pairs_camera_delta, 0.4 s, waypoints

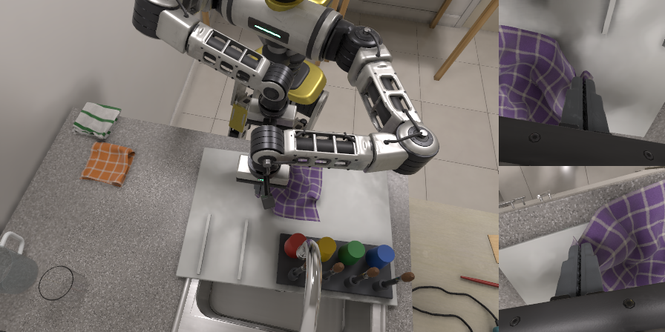R 51 -78 862, -3 46 89, 98 19 -7, 2. L 27 57 792, -3 46 89, -99 -15 5, 2. Base. Camera 1011, 3 -46 -89

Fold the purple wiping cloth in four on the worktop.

R: position x=-23 y=-45 z=-35 rotation rx=+0.2 ry=-0.1 rz=+0.0 grip=-2 | L: position x=-30 y=-28 z=-44 rotation rx=+0.0 ry=+0.7 rz=+1.5 grip=-1
